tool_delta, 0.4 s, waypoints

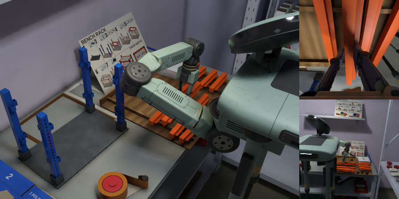R 171 934 1166, -12 98 -17, 84 0 -55, 22. Base. Camera 1043, 1 63 78, 100 -2 0

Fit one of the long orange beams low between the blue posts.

R474371444512504515490 B500500500
